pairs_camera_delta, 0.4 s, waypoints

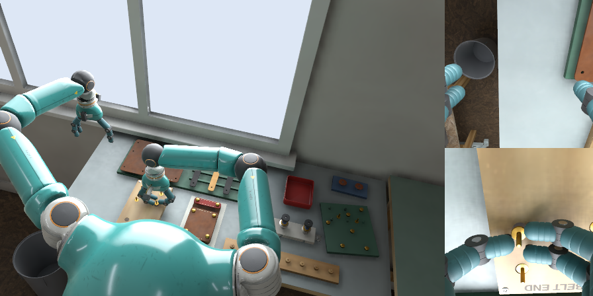R -222 188 1389, -6 71 71, -97 -21 12, 7, tips 0 -13 129, 12 13 130, -12 11 130. L -457 -46 1444, -8 70 71, 97 23 -12, 107, tips 0 63 146, 12 -62 146, -12 -62 146. Base. Camera 1158, 7 -70 -71

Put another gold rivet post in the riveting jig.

R: position x=-2 y=+4 z=+5 grip=-2 thumb thumb_x=+0 thumb_y=+0 thumb_z=-1 index index_x=+0 index_y=-2 index_z=-1 middle middle_x=+0 middle_y=+0 middle_z=-1 | L: position x=+0 y=+0 z=+0 rotation rx=-0.1 ry=-0.1 rz=-0.7 grip=+1 thumb thumb_x=+0 thumb_y=+0 thumb_z=+0 index index_x=+0 index_y=+0 index_z=+0 middle middle_x=+0 middle_y=+0 middle_z=+0 | base forward=+0 left=+0 turn_left=+0.0
